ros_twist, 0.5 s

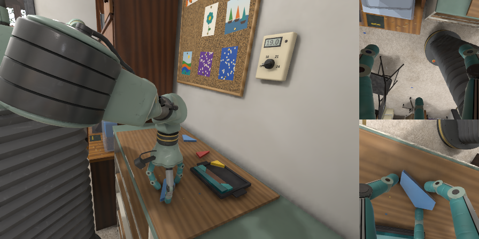R 127 -528 29, 0 0 -100, 76 64 0, 64, tips 0 -49 147, 17 10 146, -45 26 147. L 417 176 296, 0 0 -100, 0 -100 0, 142, tips 0 82 147, 71 -41 147, -71 -41 147. Base. Camera -256 -720 374, 88 37 -29, 41 -91 8

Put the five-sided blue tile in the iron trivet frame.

right_twist: {linear: {x: 0.000, y: 0.000, z: 0.000}, angular: {x: 0.00, y: 0.00, z: 0.00}}
right_gripper: {position: 0.040}
right_thumb: {thumb_x: 0.000, thumb_y: 0.010, thumb_z: -0.002}
right_index: {index_x: -0.009, index_y: -0.005, index_z: -0.001}
right_middle: {middle_x: 0.008, middle_y: -0.005, middle_z: -0.002}
left_twist: {linear: {x: 0.000, y: 0.000, z: 0.000}, angular: {x: 0.00, y: 0.00, z: 0.00}}
left_gripper: {position: 0.142}
left_thumb: {thumb_x: 0.000, thumb_y: 0.000, thumb_z: 0.000}
left_index: {index_x: 0.000, index_y: 0.000, index_z: 0.000}
left_middle: {middle_x: 0.000, middle_y: 0.000, middle_z: 0.000}
cmd_vel: {linear: {x: 0.000, y: 0.000}, angular: {z: 0.000}}
